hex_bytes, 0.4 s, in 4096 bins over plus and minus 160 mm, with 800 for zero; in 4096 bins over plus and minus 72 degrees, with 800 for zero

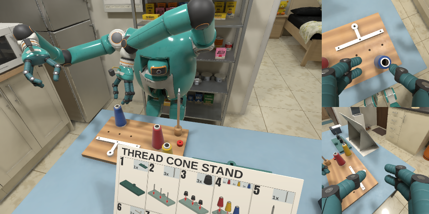R -426 282 563, 51 54 -67, -79 0 -61, 34, tips 0 -26 146, 12 25 147, -12 25 147. L -199 428 646, -27 91 -30, -74 0 67, 50, tips 0 34 146, 12 -33 147, -12 -33 146. Base. Camera 1409, -2 60 80, 100 4 0

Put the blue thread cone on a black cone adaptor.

800800800800800800BA98008008008008008008008008007BC92A8977E07F583599D800800800800800800800800800800800800
